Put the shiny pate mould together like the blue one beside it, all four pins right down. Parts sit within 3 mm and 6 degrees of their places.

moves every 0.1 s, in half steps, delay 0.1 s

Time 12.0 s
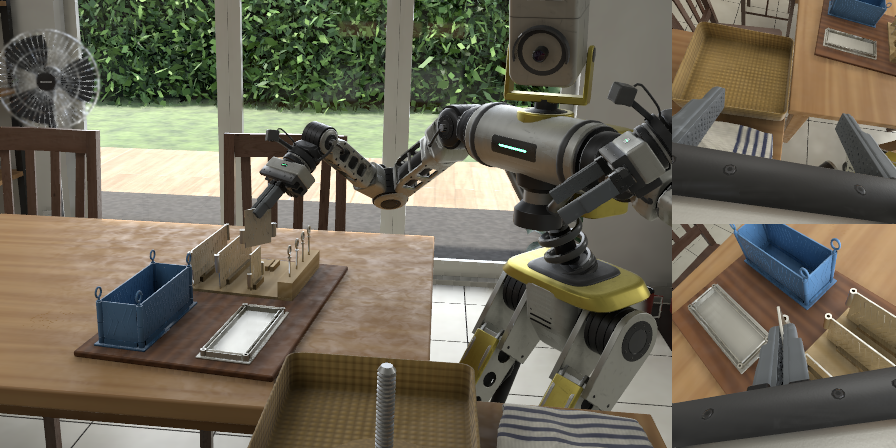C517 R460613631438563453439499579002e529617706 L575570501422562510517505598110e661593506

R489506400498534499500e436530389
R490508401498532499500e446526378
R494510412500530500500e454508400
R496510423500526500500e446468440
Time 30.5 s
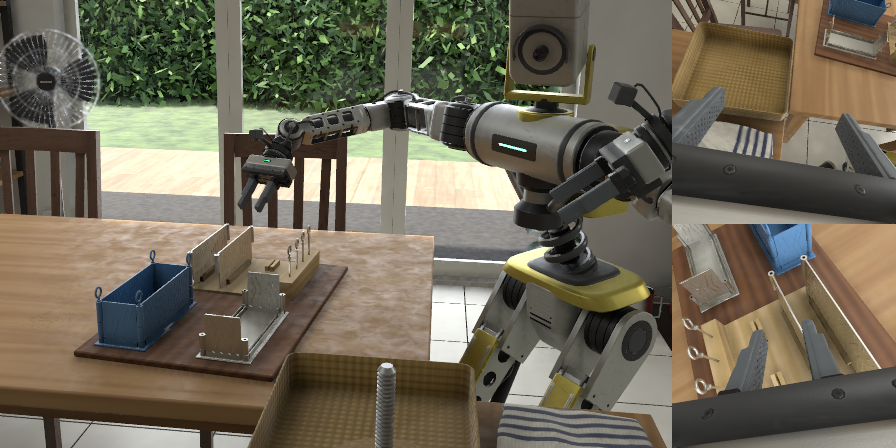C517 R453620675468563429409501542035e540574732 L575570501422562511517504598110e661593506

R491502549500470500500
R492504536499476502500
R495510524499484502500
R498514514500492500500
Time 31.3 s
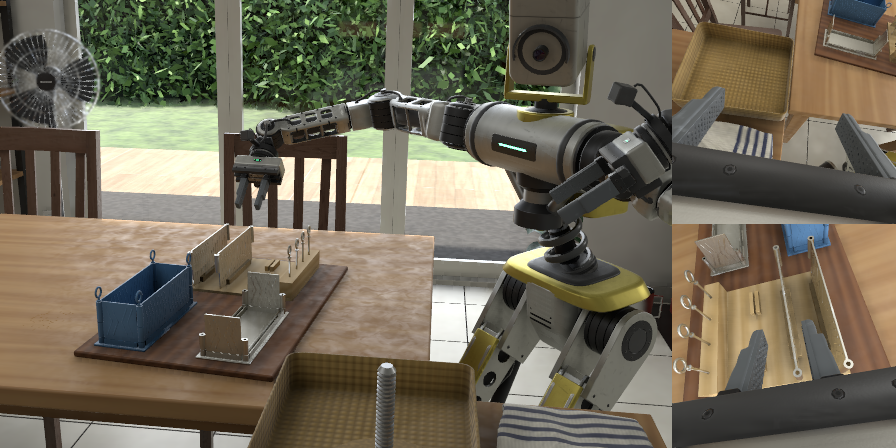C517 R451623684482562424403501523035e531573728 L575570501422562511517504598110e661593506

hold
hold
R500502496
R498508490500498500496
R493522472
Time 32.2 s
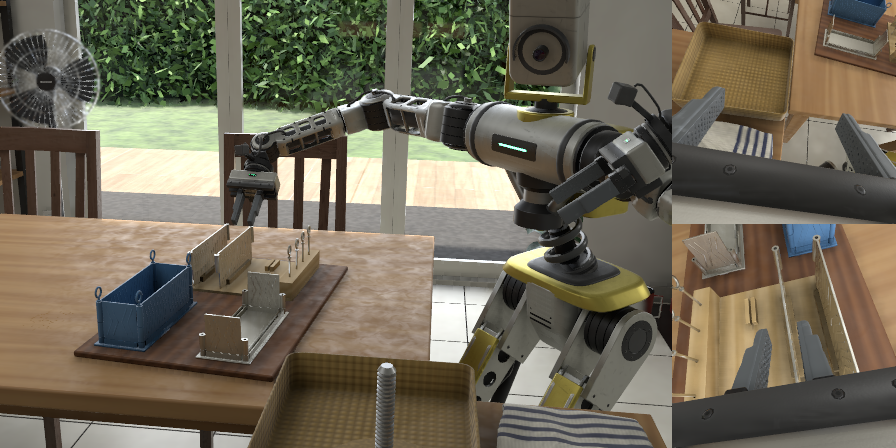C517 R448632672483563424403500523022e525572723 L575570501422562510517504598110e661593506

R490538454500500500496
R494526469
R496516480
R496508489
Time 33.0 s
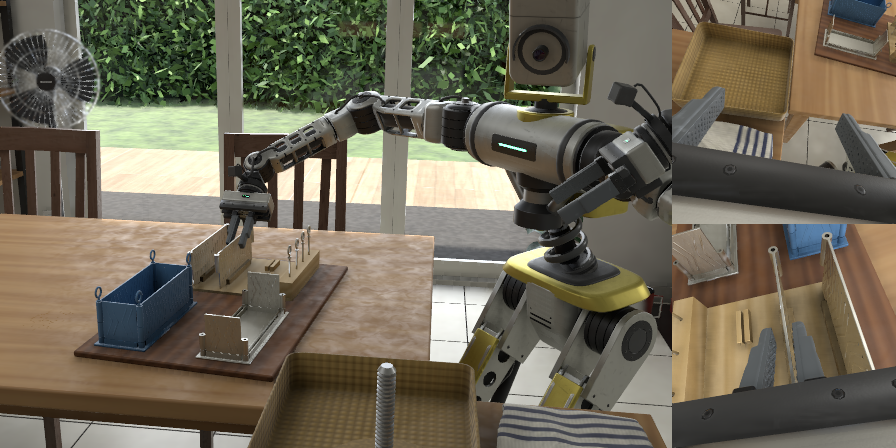C517 R447639664483563424403500523018e520573719 L575570501422562511517504598110e661593506

hold
hold
hold
hold
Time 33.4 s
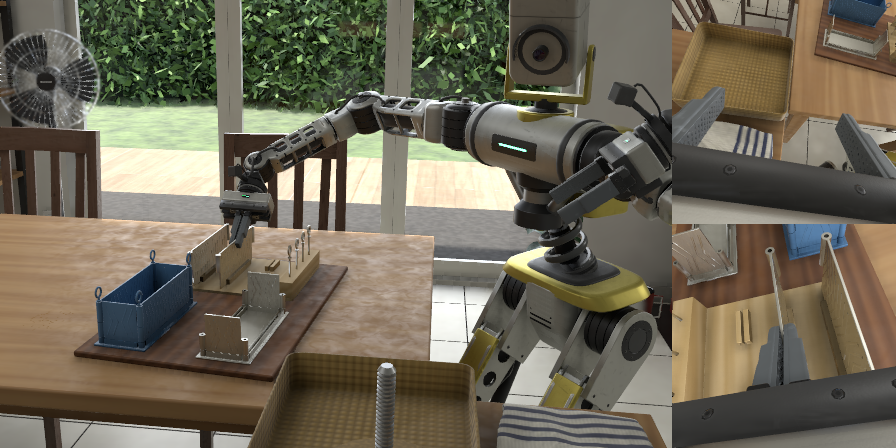C517 R446639664482563424403500523002e520573719 L575570501422562511517504598110e661593506

hold
R500496500
R500488500
R501470498
R502452492
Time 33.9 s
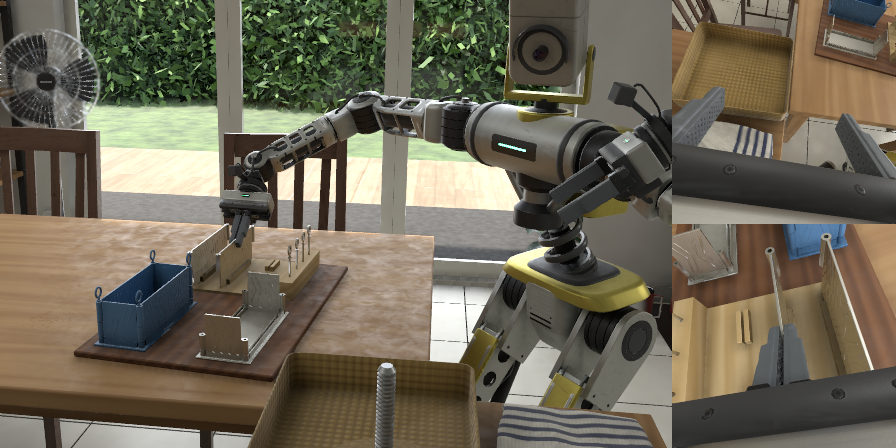C517 R446637664483563425403500523002e521572720 L575570501422562511517504598110e661593506

R503440470
R501436445
R500436428
R502436419e487482490 Le500500500
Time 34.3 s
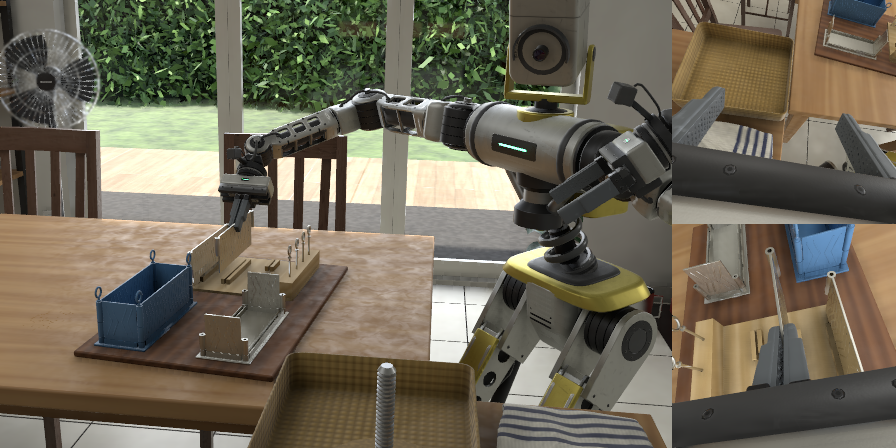C517 R447625656483563425403500523002e521571721 L575570501422562510517504598110e661593506

R503446413
R503456407
R503472402
R503480398
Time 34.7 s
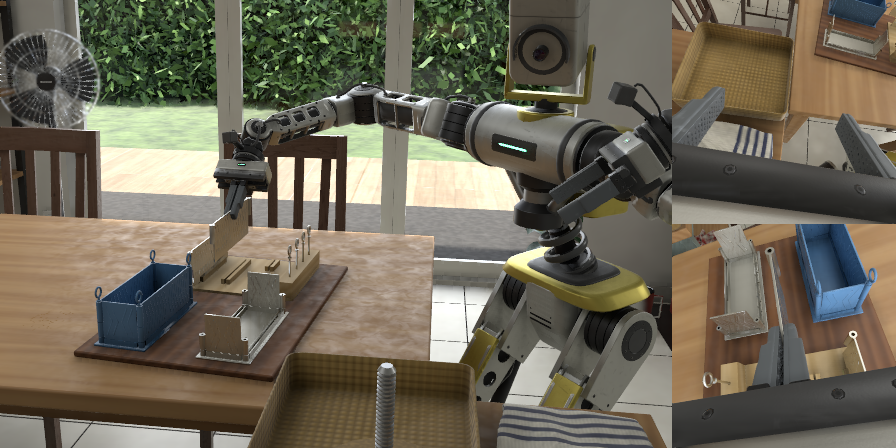C517 R447614636483563425403500523002e516567716 L575570501422562510517504598110e661593506

R505492399
R505498399e457476445
R503500398
R503498398
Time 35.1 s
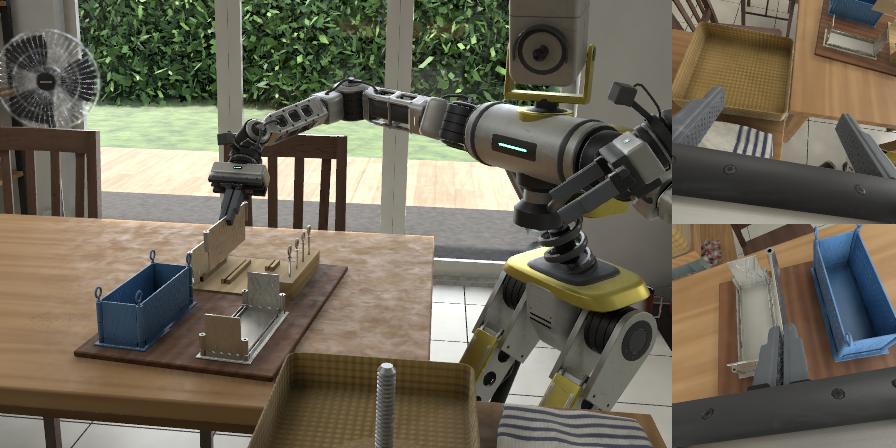C517 R448613614483563425403500522002e506562704 L575570501422562510517504598110e661593506

R502500404
R503500413
R503506431
R502510453
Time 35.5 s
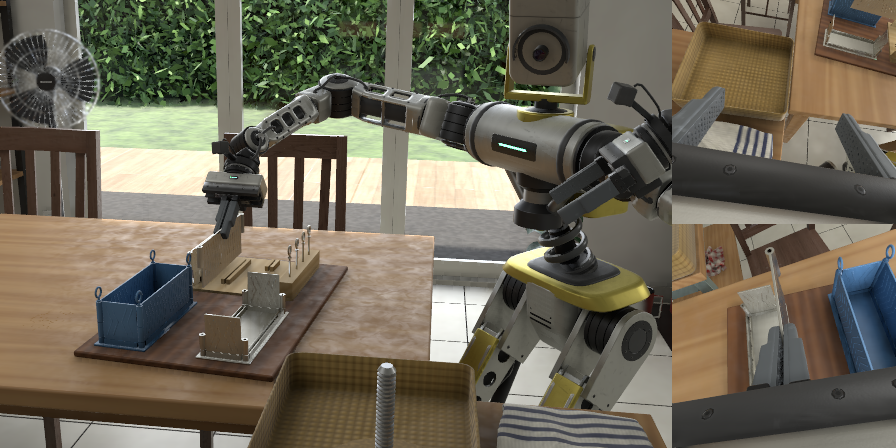C517 R449613594483563425403500522002e500559690 L575570501422562510517504598110e661593506

R501514474
R499514488
R499510497
hold
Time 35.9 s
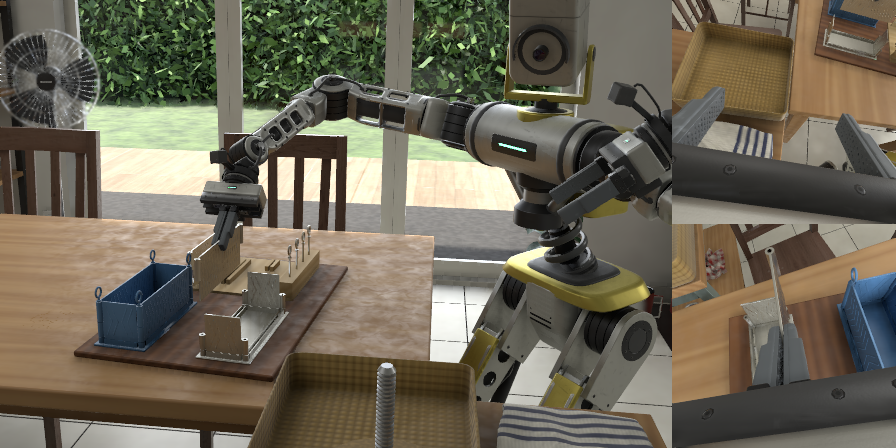C517 R449616589482563425403500523002e498561687 L575570501422562510517504598110e661593506

R502502501
hold
R500500500
hold
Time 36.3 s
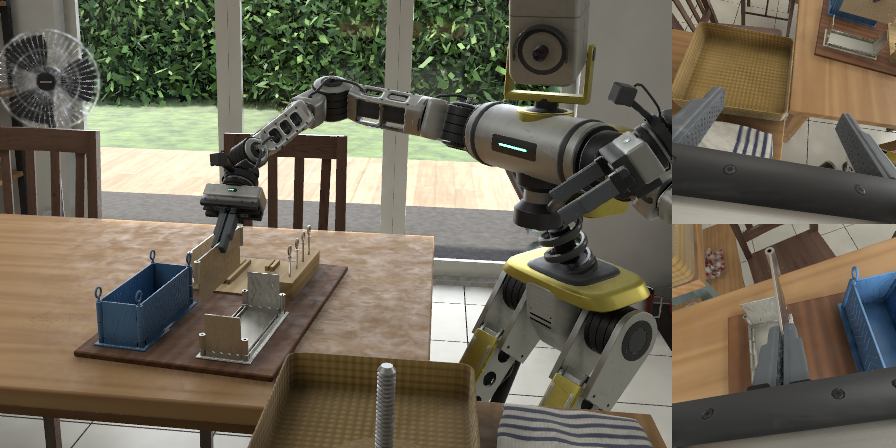C517 R449616589483563424403500523002e498561687 L575570501422562511517504598110e661593506

R500500500
R500504500
R500512500
R500530500
R500548500
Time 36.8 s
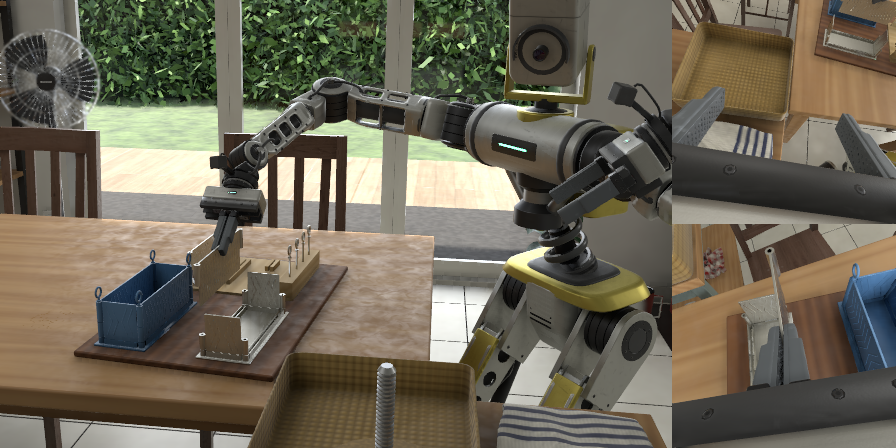C517 R449621589483563425403500522002e498562687 L575570501422562511517504598110e661593506

R500562500499502502500
R500564500
R504550500
R512536499
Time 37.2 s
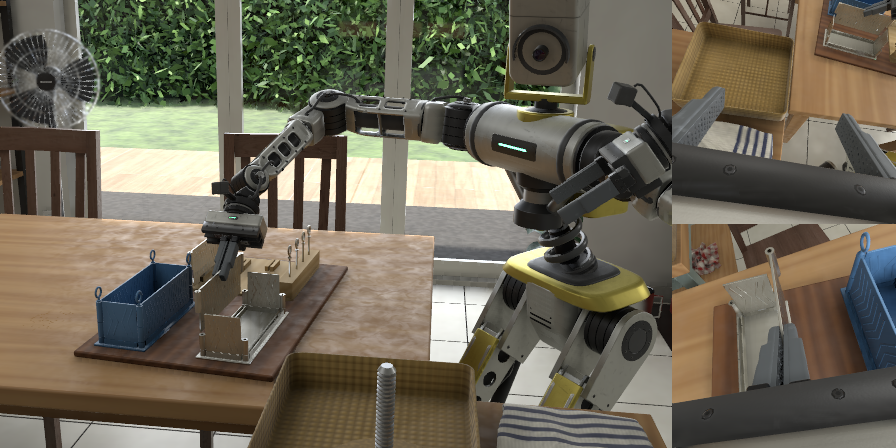C517 R449632589481563424403499523002e497570685 L575570501422562511517504598110e661593506

R510528498
R504526500
R500522500
R500518500
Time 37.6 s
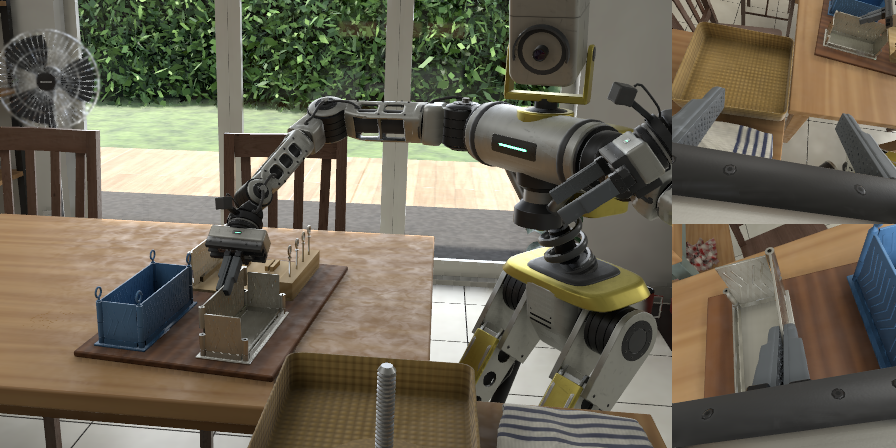C517 R451638589482563424403500523002e497573685 L575570501422562511517504598110e661593506

R500514500500500500500
hold
R500502500
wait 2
R500502500500500500533
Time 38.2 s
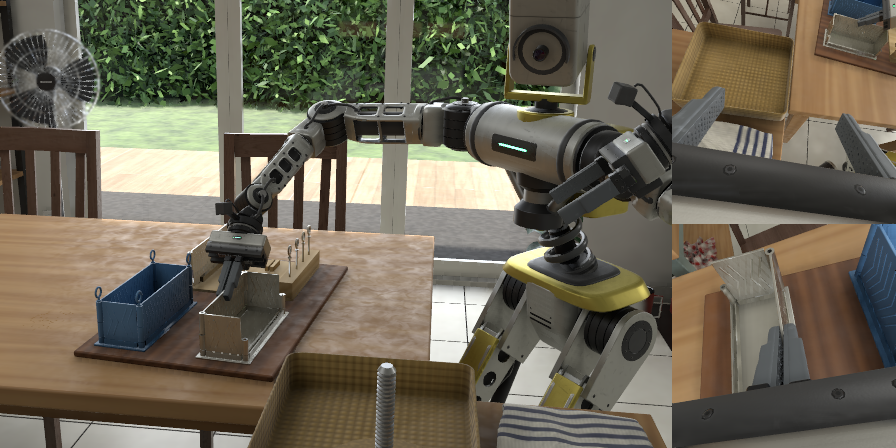C517 R451639588482563424403500523002e497574684 L575570501422562510517504598110e661593506

hold
hold
hold
R499498502
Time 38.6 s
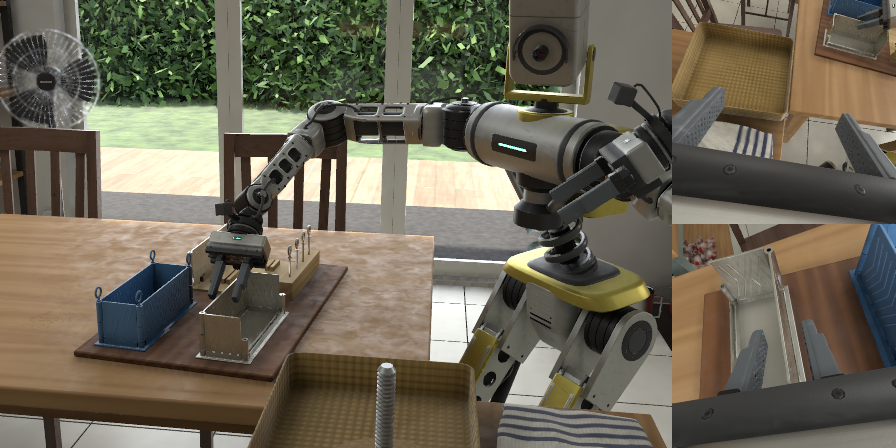C517 R451640589482563424403500523035e497574684 L575570501422562511517504598110e661593506

R500494504
R503482512
R504466524e506470525
R502452547
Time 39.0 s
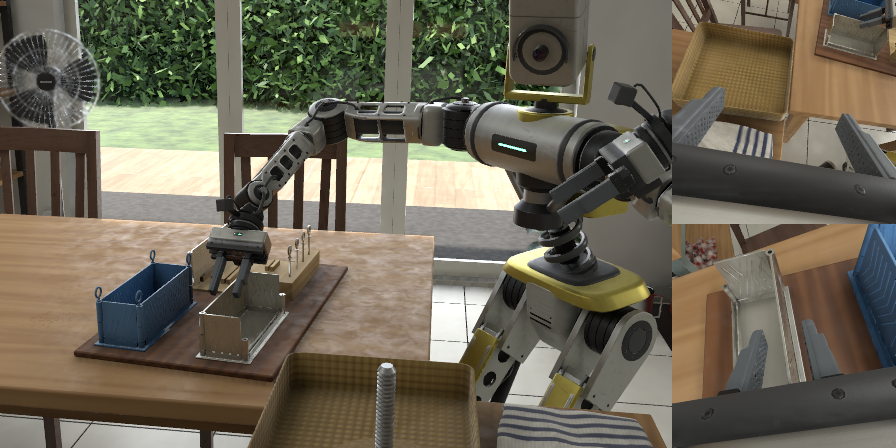C517 R451636591482563424403500523035e498571687 L575570501422562511517504598110e661593506

R496448571
R490450588
R487452595
R485460599
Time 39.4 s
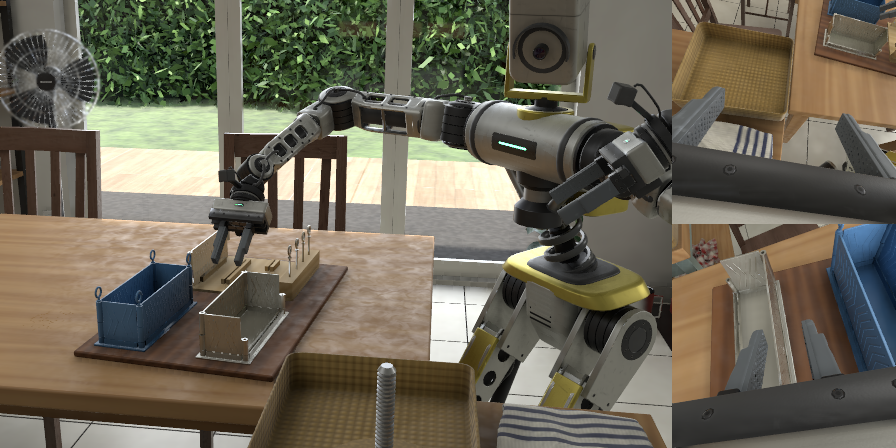C517 R449624612481563424403500523035e505567702 L575570501422562511517504598110e661593506

R485468601
R483476604
R483484604
R483492604
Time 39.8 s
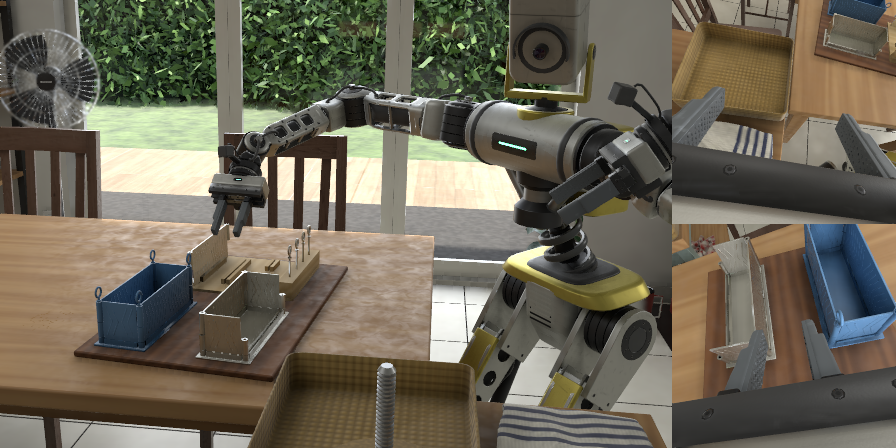C517 R446619631482563424403500523035e513569714 L575570501422562511517504598110e661593506

R483496604
R482500606
R482500606
R482502606
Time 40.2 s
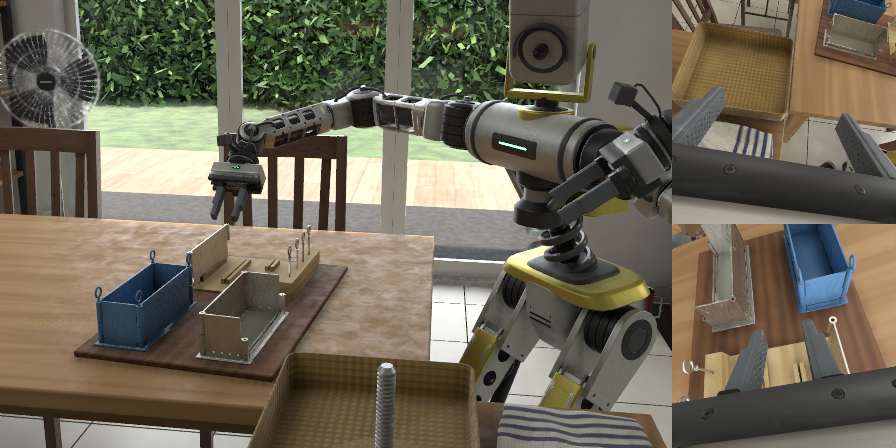C517 R442619654482563424403500523035e519570719 L575570501422562511517504598110e661593506

R482500606
R484500603
R485500599
R487504586
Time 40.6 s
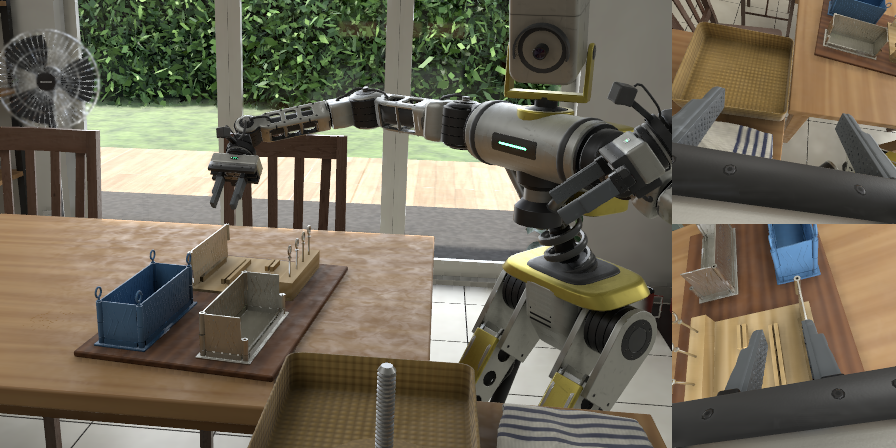C517 R439619677482563424403500523035e519571719 L575570501422562511517504598110e661593506

R487506567
R491510544
R495514524
R499514511
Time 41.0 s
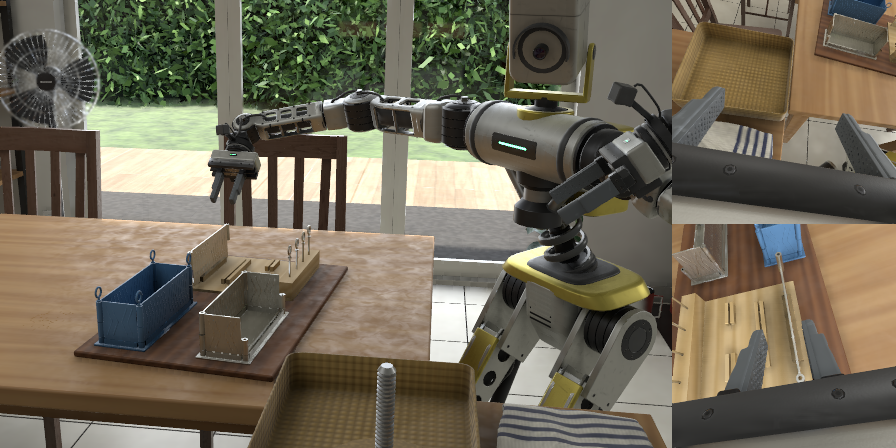C517 R437621687482563424403500523035e516572716 L575570501422562511517504598110e661593506

hold
R500504500
hold
hold
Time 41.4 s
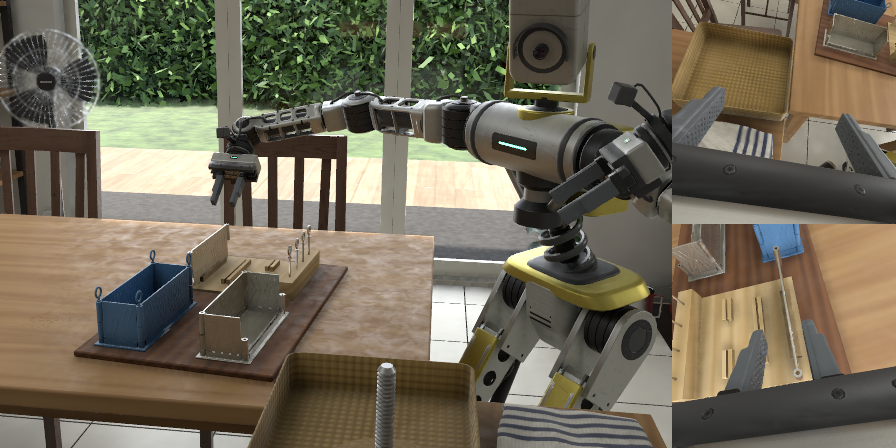C517 R437622688482563424403500523035e516572716 L575570501422562511517504598110e661593506

R498500499500498500500
hold
R500500500
hold
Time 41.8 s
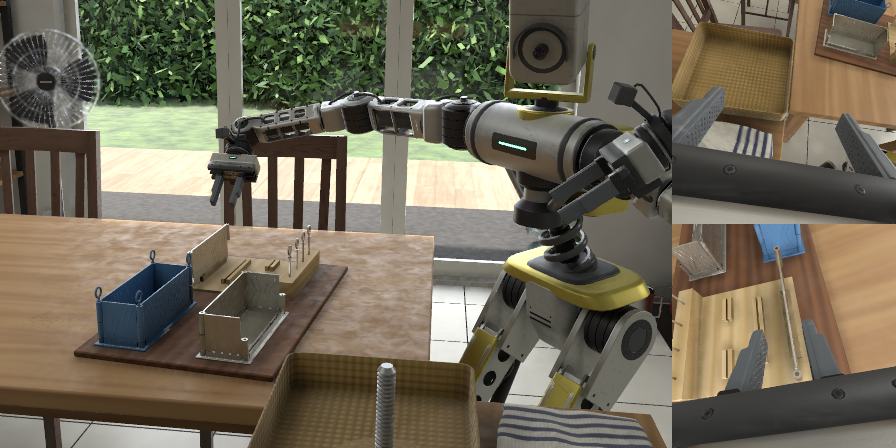C517 R437622688483563424403500522035e515573715 L575570501422562511517504598110e661593506

hold
R498504495
R497510488500502500496
R495522473
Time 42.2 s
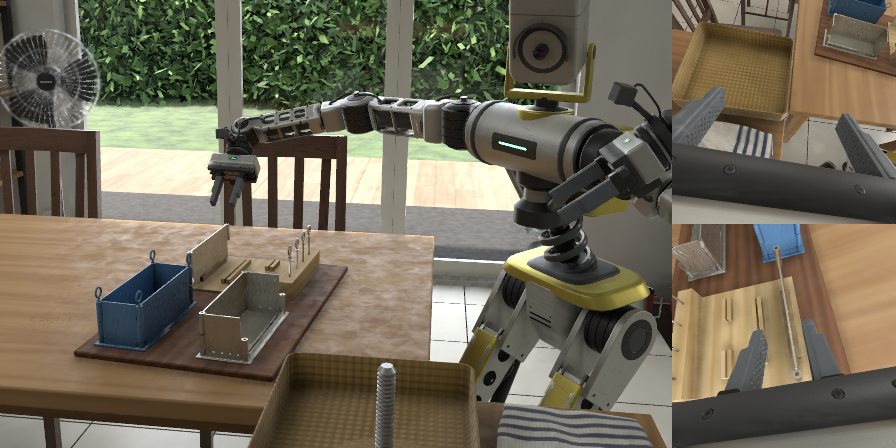C517 R436623687482563424403500523031e515573715 L575570501422562511517504598110e661593506

R491536458500500500495
R486548443
R485552436500500500495
R487546441
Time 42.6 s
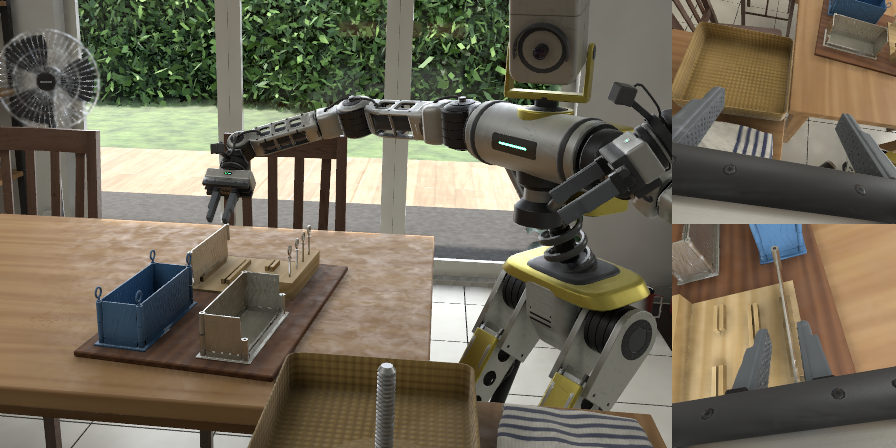C517 R434632676482563424403500523021e512576712 L575570501422562511517504598110e661593506

R490538454500502500497
R492526470
R494516480
R496508489
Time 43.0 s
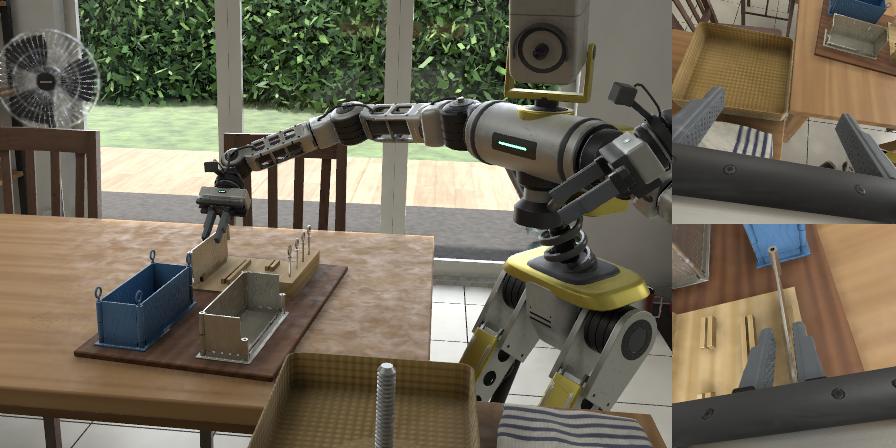C517 R432638668482563424403500524018e510578708 L575570501422562511517504598110e661593506

R500504496
R500502500
hold
R500500500500500500481
hold
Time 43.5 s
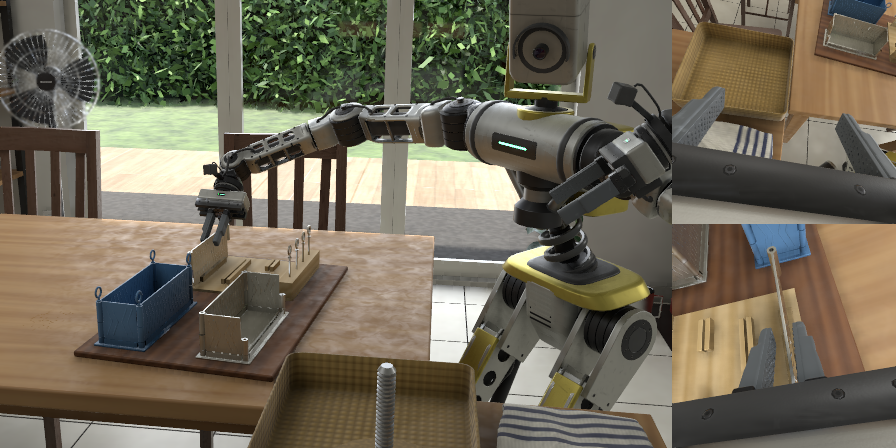C517 R432639667481563424403500524018e509578708 L575570501422562511517504598110e661593506

hold
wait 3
R500496500
R500488500
R501468498
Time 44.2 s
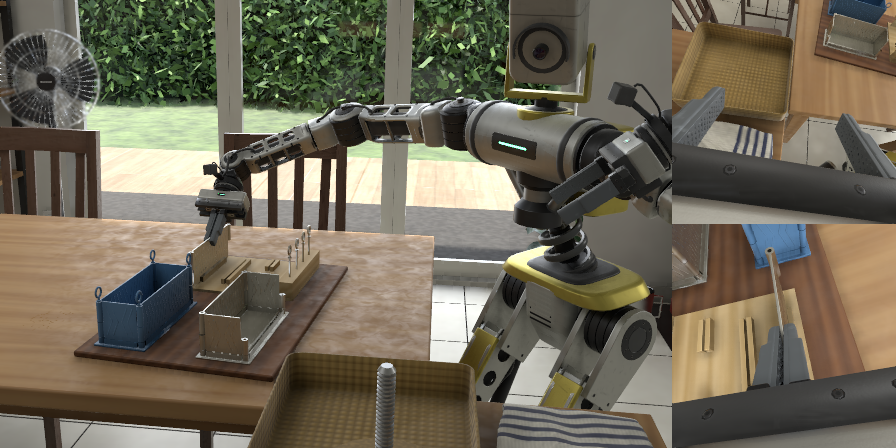C517 R432638667481563424403500524002e510578708 L575570501422562511517504598110e661593506

R503448495
R508428482
R516414465
R522410453
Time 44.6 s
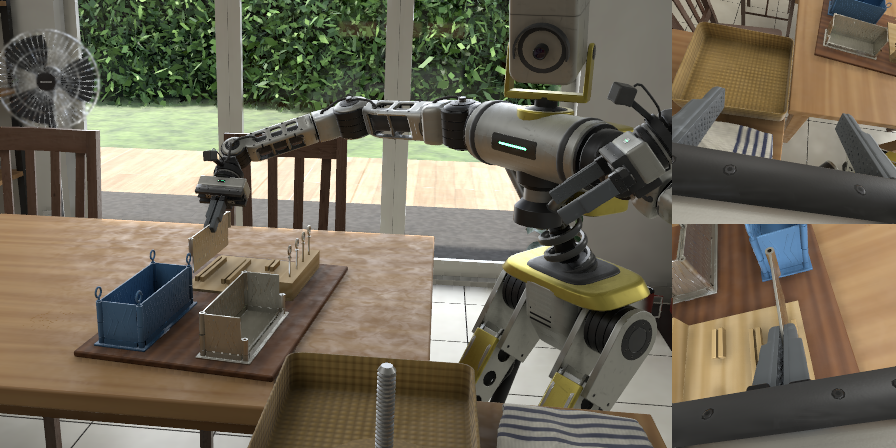C517 R433626665481563425403500524002e514572714 L575570501422562510517504598110e661593506

R525416445
R531430433498498499500
R538446423
R542466414
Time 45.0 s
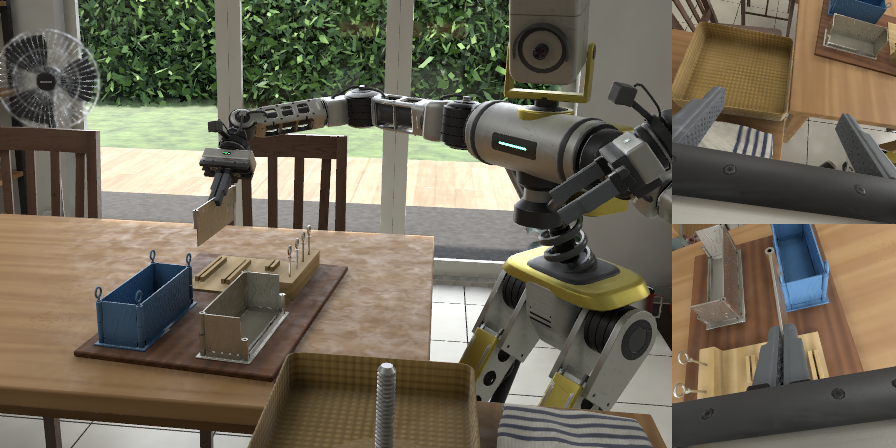C517 R439610652482563424403500523002e517569717 L575570501422562510517504598110e661593506

R543482407e498488499 Le500502500
R543494405
R545498406
R545506406
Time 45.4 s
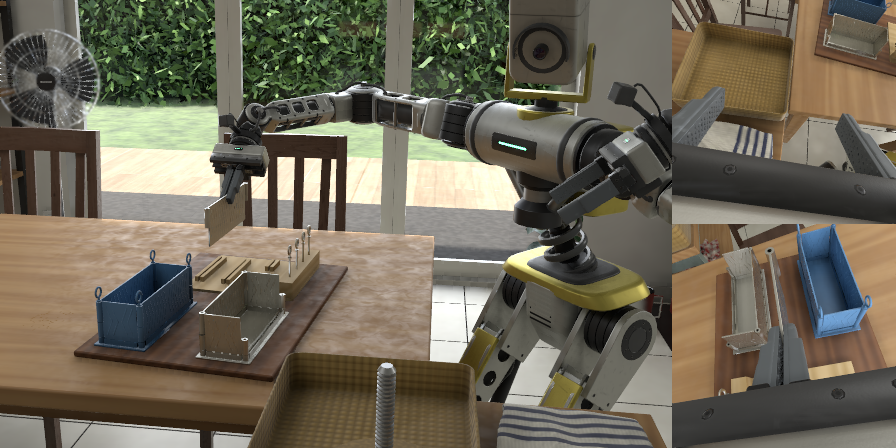C517 R449606632482563424403500523002e516567716 L575570501422562510517504598110e661593506

R543506405
R545510406
R545510406
R544512408e464480453
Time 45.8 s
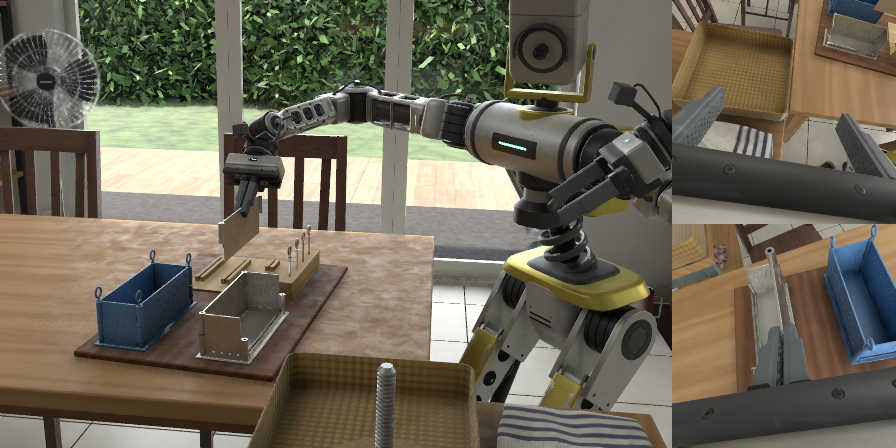C517 R458608611482563424403500523002e510566710 L575570501422562510517504598110e661593506

R544514410
R542514414
R539514419
R529516436
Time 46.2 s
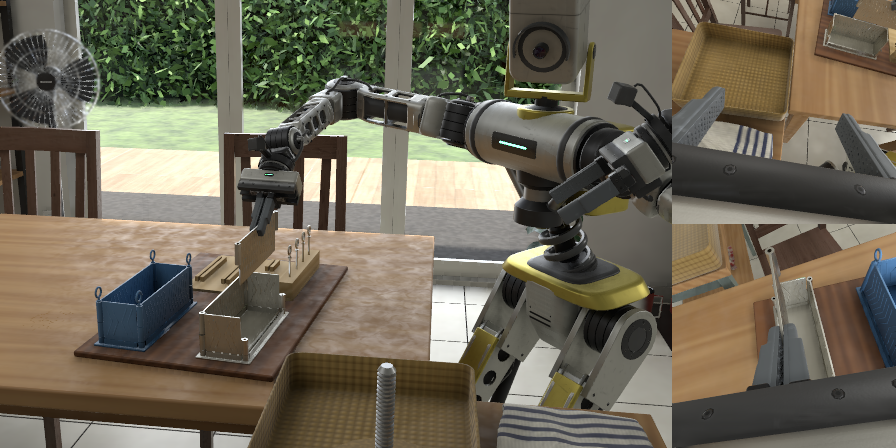C517 R468611592482563424403500523002e503561698 L575570501422562510517504598110e661593506

R522518457
R513518477
R505516489
R499512497
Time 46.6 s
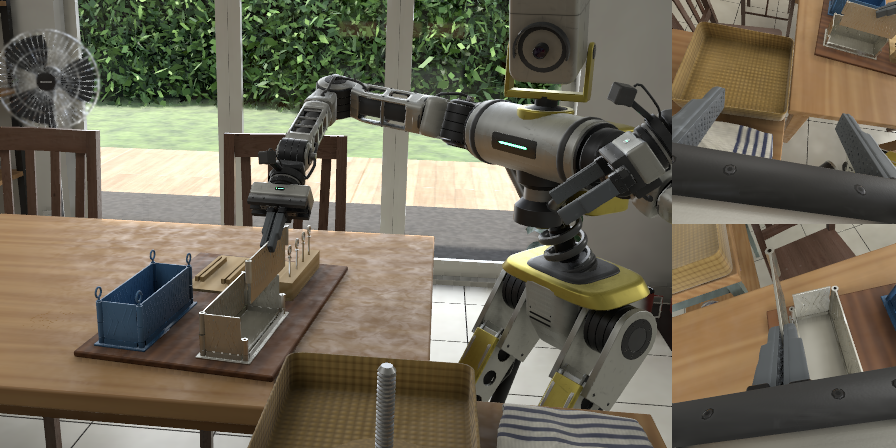C517 R472615584482563424403500523002e500561692 L575570501422562511517504598110e661593506

hold
hold
hold
R500504500
R500514500e499498497
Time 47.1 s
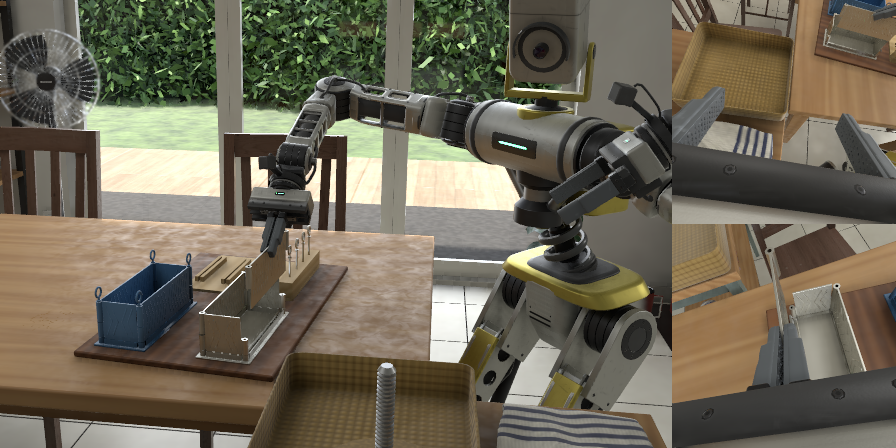C517 R471616584482563424403500523002e500561692 L575570501422562511517504598110e661593506

R502534501e496502489
R500550500e493514486
R499560502
R497562503
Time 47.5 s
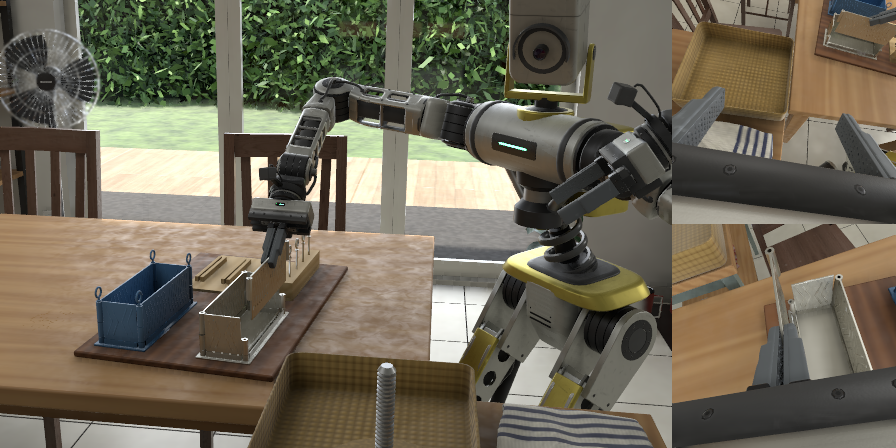C517 R472625583482563424403500523002e499564690 L575570501422562510517504598110e661593506

R492552503
R489538504e496530494
R492528503502500501500e498526499
R495524502
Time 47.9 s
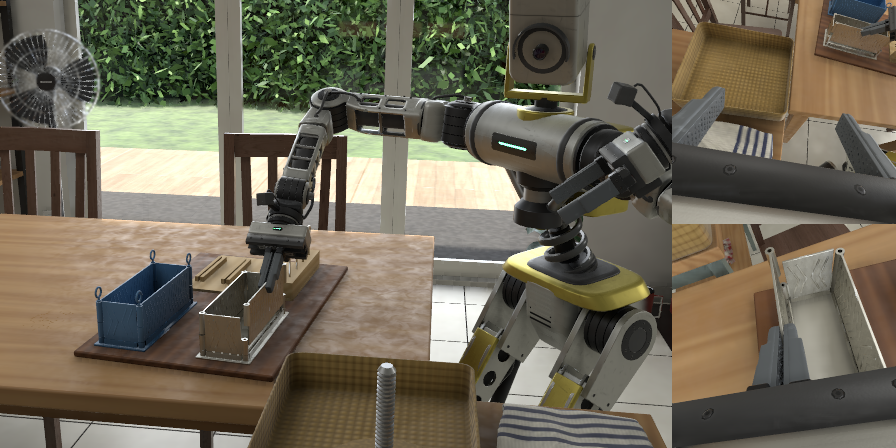C517 R470635584482563424403500523002e498570688 L575570501422562510517504598110e661593506

R500520500
R500518500
R501516503
R500508500
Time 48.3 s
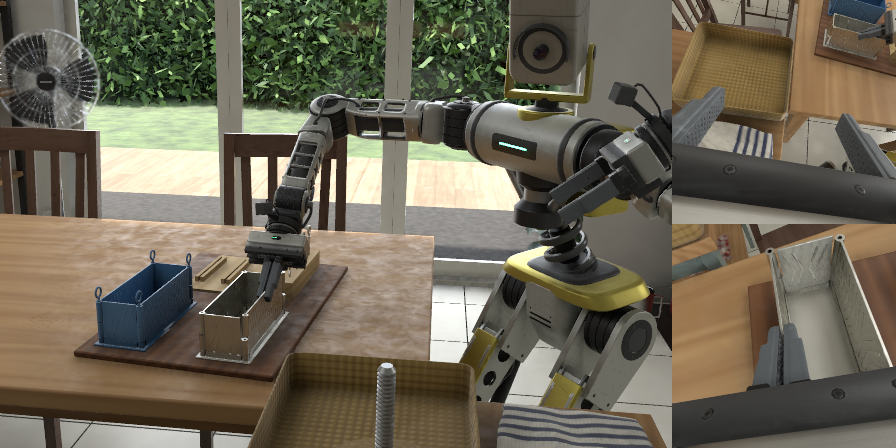C517 R470639584482562424403500523002e498572687 L575570501422562510517504598110e661593506

hold
hold
hold
R500504500501500498533
